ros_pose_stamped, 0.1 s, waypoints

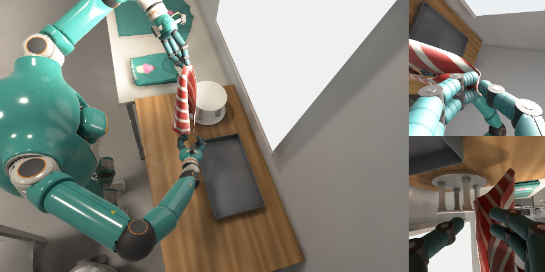R 507 -83 138, 27 87 -40, -95 30 0, 31, tips 0 -25 146, 12 23 147, -12 24 146. L 484 21 465, 39 -72 -58, 27 -51 81, 0, tips 0 10 146, 12 -7 148, -12 -4 146. Base. Camera 334 -547 1059, 21 44 -87, 96 -25 11
right_pose: {position: {x: 0.5074, y: -0.0834, z: 0.1384}, orientation: {x: -0.494, y: 0.675, z: 0.326, w: 0.441}}
right_gripper: {position: 0.0312}
right_thumb: {thumb_x: 0.0000, thumb_y: -0.0247, thumb_z: 0.1455}
right_index: {index_x: 0.0115, index_y: 0.0234, index_z: 0.1467}
right_middle: {middle_x: -0.0115, middle_y: 0.0238, middle_z: 0.1463}
left_pose: {position: {x: 0.4842, y: 0.0205, z: 0.4655}, orientation: {x: 0.862, y: 0.215, z: 0.112, w: 0.444}}
left_gripper: {position: 0.0000}
left_thumb: {thumb_x: 0.0000, thumb_y: 0.0096, thumb_z: 0.1462}
left_index: {index_x: 0.0115, index_y: -0.0066, index_z: 0.1481}
left_middle: {middle_x: -0.0115, middle_y: -0.0040, middle_z: 0.1462}
base: {forward: 0.0000, left: 0.0000, turn_left: 0.000}

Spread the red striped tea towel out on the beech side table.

right_pose: {position: {x: 0.5080, y: -0.0799, z: 0.1373}, orientation: {x: -0.496, y: 0.674, z: 0.326, w: 0.440}}
right_gripper: {position: 0.0314}
right_thumb: {thumb_x: 0.0000, thumb_y: -0.0249, thumb_z: 0.1461}
right_index: {index_x: 0.0115, index_y: 0.0240, index_z: 0.1468}
right_middle: {middle_x: -0.0115, middle_y: 0.0241, middle_z: 0.1464}
left_pose: {position: {x: 0.4835, y: 0.0204, z: 0.4659}, orientation: {x: 0.863, y: 0.213, z: 0.107, w: 0.445}}
left_thumb: {thumb_x: 0.0000, thumb_y: -0.0213, thumb_z: 0.1267}
left_index: {index_x: 0.0115, index_y: 0.0207, index_z: 0.1329}
left_middle: {middle_x: -0.0115, middle_y: 0.0177, middle_z: 0.1338}
base: {forward: -0.0002, left: 0.0001, turn_left: 0.000}
